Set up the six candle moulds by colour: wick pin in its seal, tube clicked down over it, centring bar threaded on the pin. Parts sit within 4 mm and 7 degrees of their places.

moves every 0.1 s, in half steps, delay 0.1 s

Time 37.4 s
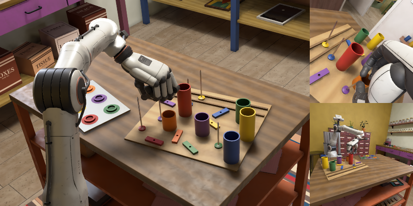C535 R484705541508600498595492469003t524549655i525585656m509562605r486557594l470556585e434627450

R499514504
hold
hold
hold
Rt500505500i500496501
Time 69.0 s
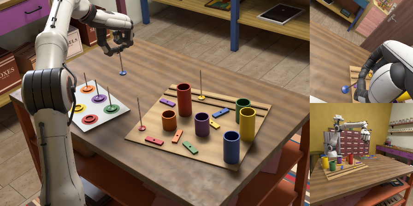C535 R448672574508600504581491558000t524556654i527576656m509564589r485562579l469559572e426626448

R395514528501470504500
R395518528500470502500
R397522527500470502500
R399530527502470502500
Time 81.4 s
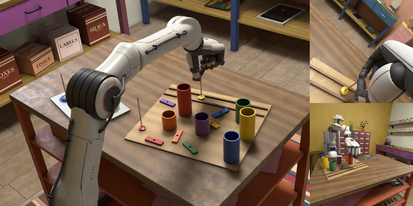C535 R521699569504600507550492586000t524556653i526576656m509561600r486557589l470557580e453629448

Rr500501496l500501497
Rm500500496r500501496l500501497
R498502502m500500496r500501496l500501497
R496490503
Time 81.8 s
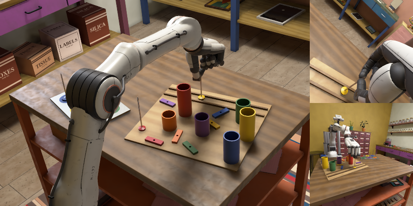C535 R521699569504600507550492586000t524556653i526576656m509561595r486558585l470558576e453629448

R491474504m500501496r500501496l500501497
R472454503
R448440504500498500500
R425440502498496500500m500502498r499502499
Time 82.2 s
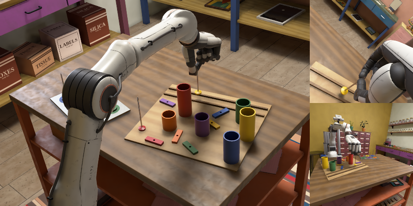C535 R517691569504600507550492586000t524556653i526576656m509562590r486559580l469559573e451628446

R409450503498494500500
R401460502498494500500
R396466501498494500500
R394472502498494500500
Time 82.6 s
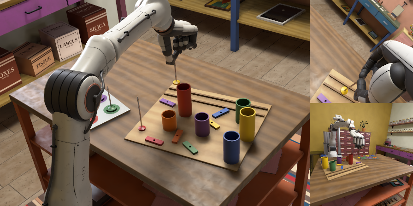C535 R497680569504600507546492588000t524556653i526576656m509564589r486560580l469559573e444624441

R392474502498494500500
R391478502498494502500
R392480502498494502500
R392484502498494502500
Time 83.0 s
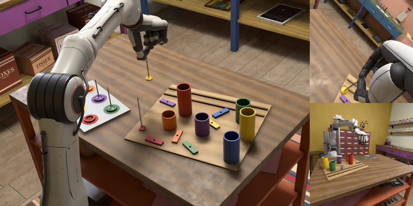C535 R470673568504600507542492590000t524556653i526576656m509564589r486560580l469559573e435621434

R391488504498492500500
R389490503498492500500
R389494503500494502500
R391502502500494502500
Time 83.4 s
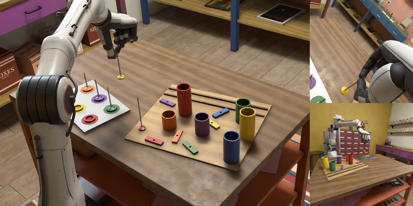C535 R449670568504600507538492592000t524556653i526576656m509564589r486560580l469559573e432620431

R392508502498494502500
R392520502498494502500
R396532501498494502500
R407550501498494502500
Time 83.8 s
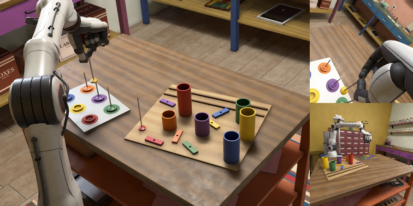C535 R422673568503600508534492594000t524556653i526576656m509564589r486560580l469559573e427620431

R421564503500494500500
R445580502
R466584502500498502500
R482566503
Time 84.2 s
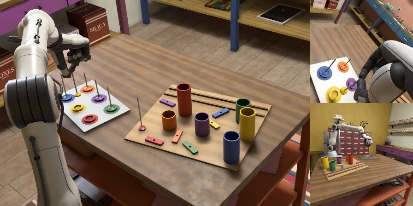C535 R409689568503600508532492595000t524556653i526576656m509564589r486560580l469559573e425620432

R493542503
R498520502
hold
hold
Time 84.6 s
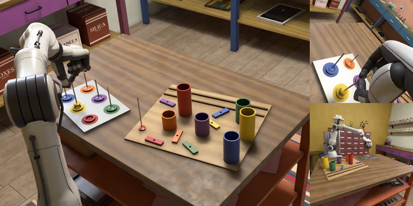C535 R408694568503600508531492595000t524556653i526576656m509564589r486560580l469559573e425620433

hold
R499510504t502509496r500501499
R498518502t502510496i502491496
R498520502
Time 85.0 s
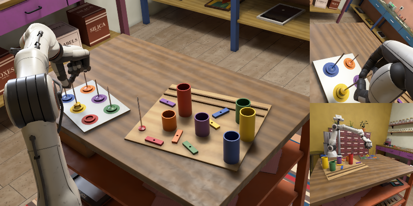C535 R408696568502600508531492595000t524556654i526576656m509564589r486561580l469559573e425620433

R501516504498500500500
R504514511491500504500
R507510517485500507500
R505510517487500505500
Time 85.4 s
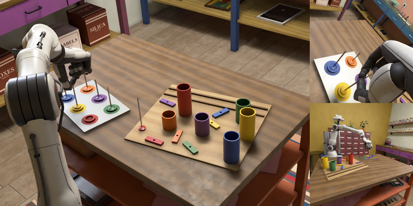C535 R409697569500600502532498595000t524556654i527576656m509564589r486561580l469559573e424622437

hold
R497508496506500499500
R495510485515500495500
R492510479521500492500
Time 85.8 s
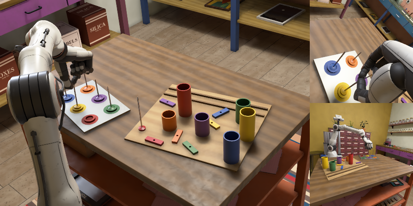C535 R409698568501600505532495595000t524556654i527576656m509564589r486561580l469559573e425621435

R490510479521500492500
R493510487515498495500
hold
R502510510494500501500
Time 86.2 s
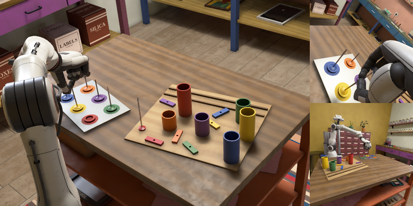C535 R408698566504599517530483594000t524556654i527576656m509564589r486561580l469559573e425619428

R506510519483502505500
R507510525477502506500
R507510525477500506500
R503510518483498505500
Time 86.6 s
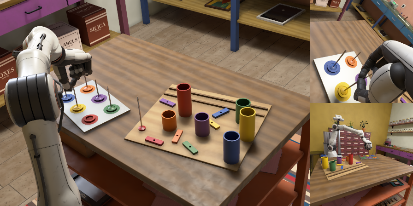C535 R409698569501600504532496595000t524556654i527576656m509564589r486561580l469559573e425621434

hold
R497508496506500499500
R495508487515502495500
R492510481519500494500
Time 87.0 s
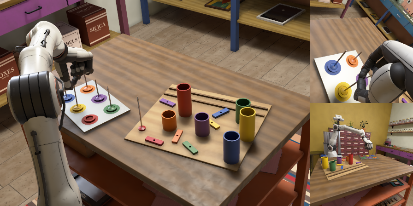C535 R409698569500600503531497595000t524556654i527576656m509564589r486561580l469559573e424622438

R493510483519500492500
R496510491511500496500
hold
R501510508492500501500
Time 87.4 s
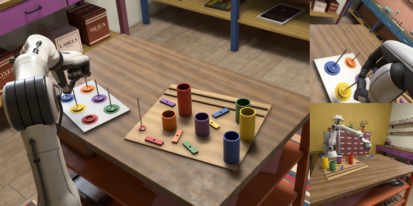C535 R408698566503599514531486594000t524557654i527576656m509564589r486561580l469559573e425619429

R503510516486500503500
R503510516487500505500
R502510512491500504500
R501510504498500500500
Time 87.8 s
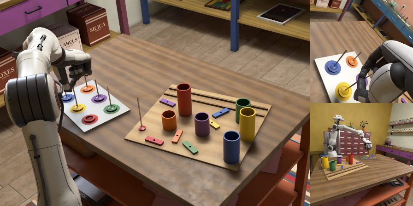C535 R409699568500600506531494595000t524556654i527576656m509564589r486561580l469559573e425621434

R498510498504500497500
hold
hold
R500510502
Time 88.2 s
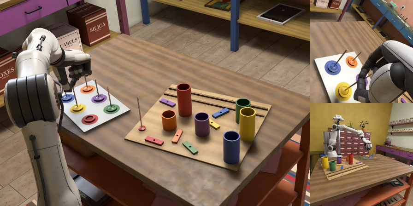C535 R408699568501600508531492595000t525556654i527576656m509564589r486561580l469559573e425620433

hold
Rt502507497i501493496
Rt501502499i500497499
Rt500499500i500501500
Rt500499500
Rt500498500i500502500
Rt500498500i500502500
Rt500494500i499507500m500499503r500499502l500499502
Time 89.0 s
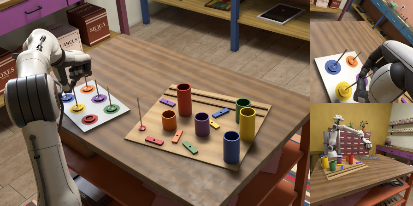C535 R408699568501600508531492595000t524554654i527578656m509564589r486561580l469559573e425621433

Rm500499508r500500505l501498505
Rt500497501m500499508r500498505l500498504
Rt500499501i499501500m500500509r500497509l501498508
Rm500500508r500498507
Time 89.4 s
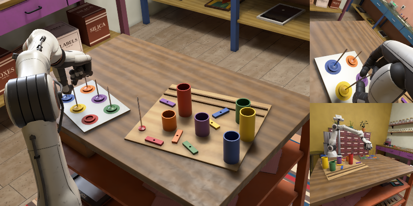C535 R408699568501600508531492595003t524549654i526585656m509563598r486558586l469556578e425620433

Rm500500503r500499507l501499506
Rm499500503r500500503
Rm499500502r500500502
Rr500500501
R499502504m500500502
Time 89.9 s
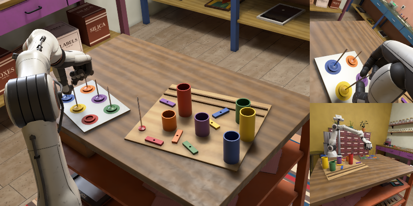C535 R408699568501600508531492595004t524549655i525585656m509562603r486558593l470555584e425620433

R499492504
R498480502m500500502
R500462502
R503452504
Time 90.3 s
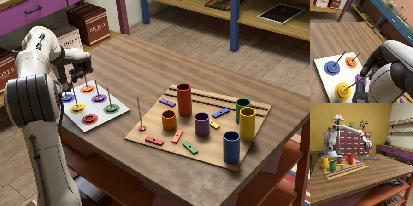C535 R408696568501600508531492595003t524549655i525585656m509562605r486557593l470555584e425620433

R512456498
R524470489
R548478475
R568484461
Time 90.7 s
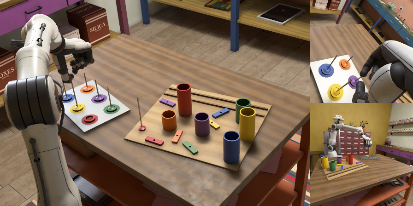C535 R414686564502600508531492595003t524549655i525585656m509562605r486557593l470555584e427619427

R583488452
R588494451
R588498451
R586502451
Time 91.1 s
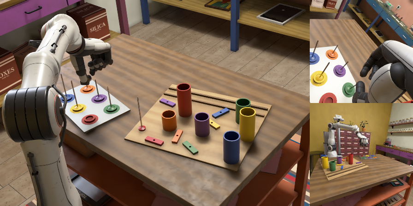C535 R433684553501600508531492595003t524549655i525585656m509562605r486557593l470555584e430617414

R588502451
R588502451
R590504448
R586506451
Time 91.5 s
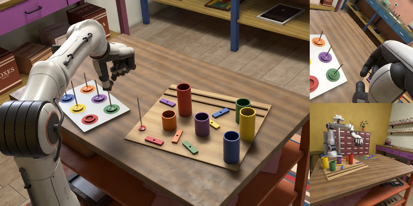C535 R453683541501600508531492595003t524549655i525585656m509562605r486557593l470555584e429617403

R575508457
R563508466497502496500
R543508478
R524510489
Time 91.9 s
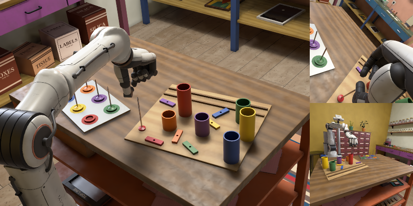C535 R466684533502600508531492595003t524549655i525585656m509562605r486557593l470555584e427618400

R510508498
hold
hold
hold
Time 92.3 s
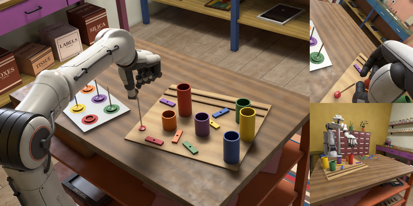C535 R468685532502600508531492595003t524549655i525585656m509562605r486557593l470555584e426618399

R497516505i501500500m499500500
R497528505
R498542502
R498550502
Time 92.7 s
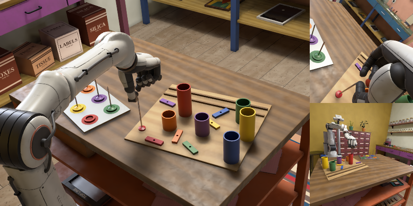C535 R468690532502600507531492595003t524549655i526585656m508562605r486557593l470555584e426618400

R498542502
R499528504i499500500m501500500
R499514504
hold
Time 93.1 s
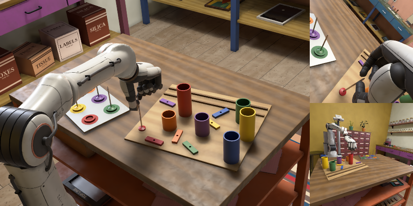C535 R468696532502600507531492595003t524549655i526585656m509562605r486557593l470555584e427618401

hold
R500502502
Rt500503500i500497500
Rt500505500i500495500
hold
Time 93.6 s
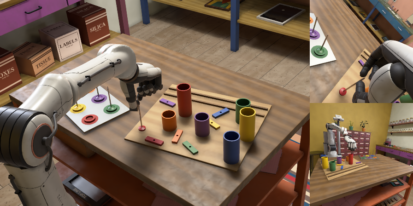C535 R468696532502600507531492595001t524550655i526584657m509562605r486557593l470555584e427618401

Rt500504500i500495500
Rt500503500i501495500
Rt500503500i501495500
Rt500503500i501495500
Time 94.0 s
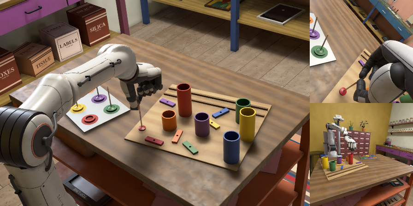C535 R468696532502600507531492595000t524555655i526579657m509562605r486557593l470555584e427618401

Rt500502498i500497498m500500499
Rt501505496i501494496m500500496r500500496l501501497
Rt501509495i501492494m500500495l501501496
Rt501508496m500500495r500500496
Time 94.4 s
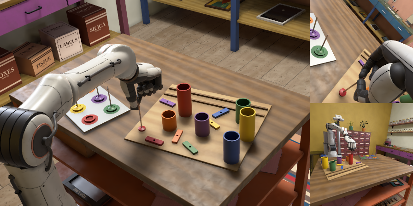C535 R468696532502600507531492595000t524556654i526576656m509562603r486558591l470556582e427618401

Rt501509496i501492496m500500495r500500496l501501496
Rm500500496r500500496
Rm500500496r500501496l500501497
Rm500500496r500501496l500501497
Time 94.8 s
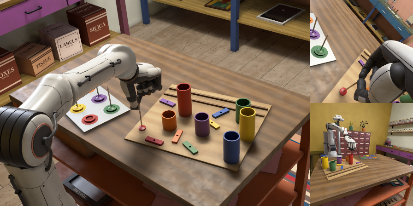C535 R468696532502600507531492595000t524556654i526576656m509562596r486558586l470557577e427618401

R499500504
R499490504m500500496r499501496l500501497
R495478505
R479466510m500501497r499501497l500501497
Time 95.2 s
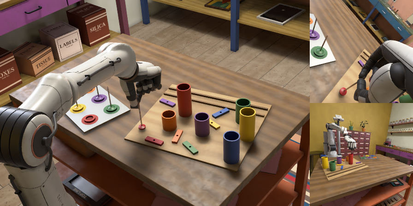C535 R468694532502600508531492595000t524556654i526576656m509562591r486559581l469559574e427618400

R463462517
R440472528m500502498r500502499
R419486536
R408500540
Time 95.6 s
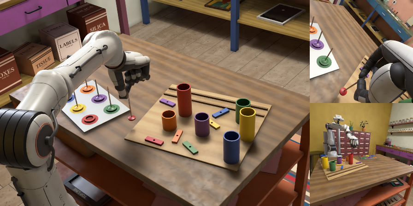C535 R455687537503600507532492595000t524556654i526576656m509564589r486560580l469559572e428618401

R401508539
R402512541
R402514541500498502500
R411516537
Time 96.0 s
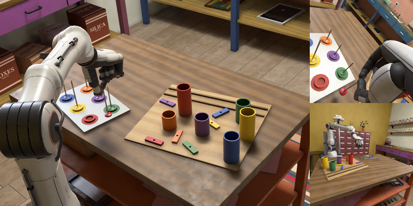C535 R434688545503600507531492595000t524556654i526576656m509564589r486561580l469559572e430617407

R424516530
R447516522
R472514513
R489510508
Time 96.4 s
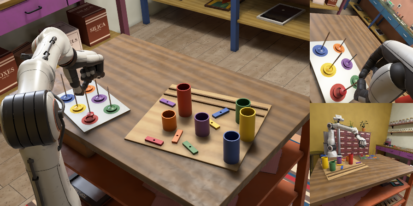C535 R422691550503600507531492595000t524556654i526576656m509564589r486561580l469559572e430617413

hold
hold
hold
R498510502t503509496
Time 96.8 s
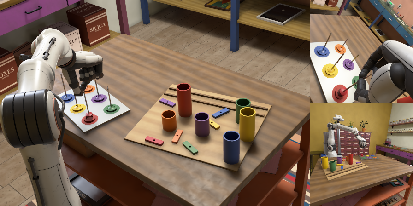C535 R422692550502600507531492595000t524556654i526576656m509564589r486561580l469559572e430617413

R498518502i502491495
R498522502t502510496
R499520504
R502514512493500503500
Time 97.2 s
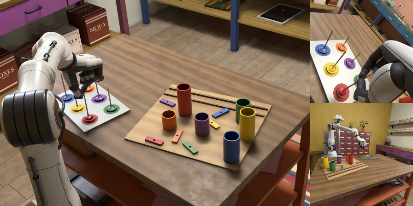C535 R421695550502600507531492595000t525557654i527576656m509564589r486561580l469559572e429617413

R508510519485500507500
R507510517487500507500
hold
R497508496506500499500
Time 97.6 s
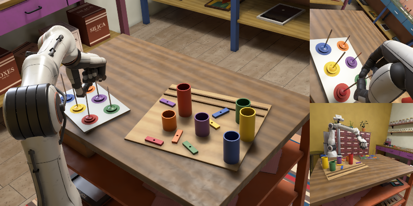C535 R422695552498600500531501595000t524557654i527576656m509564589r486561580l469559572e429618419

R493508487515500495500
R492510479519500492500
R492510477521500492500
R493510485515500495500
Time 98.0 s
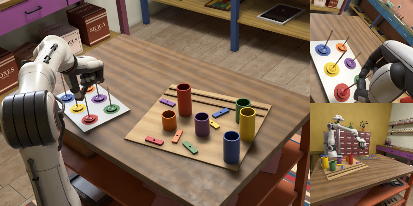C535 R421696548503599513531486594000t524557654i527576656m509564589r486561580l469559572e430617409

hold
R502508510494500501500
R506508521482500503500
R509510527477500506500
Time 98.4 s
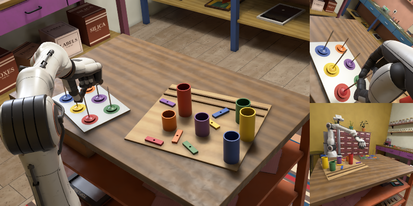C535 R421696548503599513531487594000t524557654i527576656m509564589r486561580l469559572e430617409

R507510527477500508500
R504510520485500505500
hold
R499510494506500497500
